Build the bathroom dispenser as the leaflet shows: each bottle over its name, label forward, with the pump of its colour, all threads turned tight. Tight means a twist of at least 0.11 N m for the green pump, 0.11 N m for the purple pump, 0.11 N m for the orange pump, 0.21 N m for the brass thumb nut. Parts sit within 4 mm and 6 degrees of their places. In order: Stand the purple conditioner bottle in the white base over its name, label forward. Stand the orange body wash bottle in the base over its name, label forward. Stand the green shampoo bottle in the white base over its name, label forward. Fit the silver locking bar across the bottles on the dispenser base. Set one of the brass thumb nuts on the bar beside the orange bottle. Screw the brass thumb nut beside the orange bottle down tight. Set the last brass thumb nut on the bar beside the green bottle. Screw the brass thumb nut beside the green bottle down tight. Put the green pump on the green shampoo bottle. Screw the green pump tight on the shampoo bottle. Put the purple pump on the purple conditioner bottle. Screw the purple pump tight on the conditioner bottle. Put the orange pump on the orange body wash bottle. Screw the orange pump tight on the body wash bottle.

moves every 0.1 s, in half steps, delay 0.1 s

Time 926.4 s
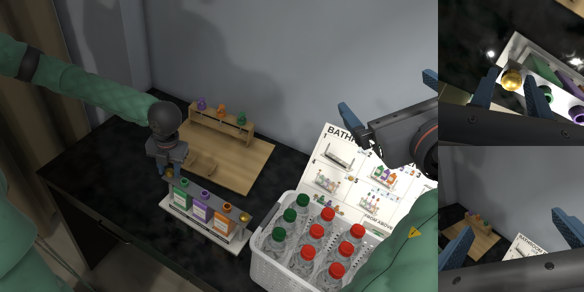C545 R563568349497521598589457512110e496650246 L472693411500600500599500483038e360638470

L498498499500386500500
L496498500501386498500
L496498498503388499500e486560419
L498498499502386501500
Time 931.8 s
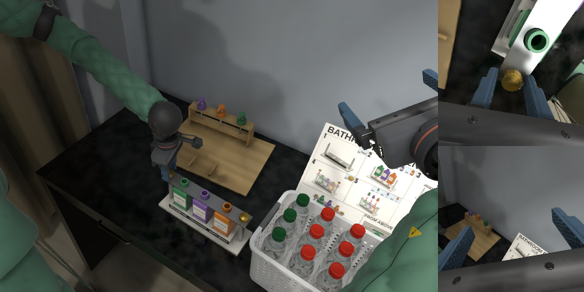C545 R563568349497521598589457512110e496650246 L472693411500600500476500403037e374612487

L496498498500394500500
L496498498500388500500e471566461
L498498499500386500500
L497498501502384501500
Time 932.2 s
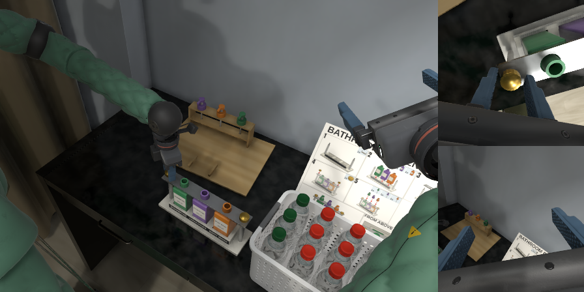C545 R563568349497521598589457512110e496650246 L472693411500600499551500414037e367624481

L497498501502386501500
L496500498502386501500
L498498499503390499500
L498498499501388498500
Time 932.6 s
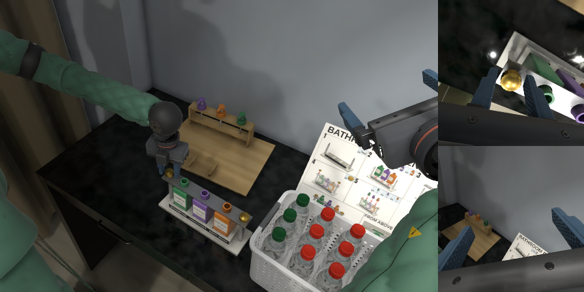C545 R563568349497521598589457512110e496650246 L472693411499600500598501479037e361637471

L498498499501386498500e478566431
L496498498500386500500
L496498498500388500500
L498498499502386501500
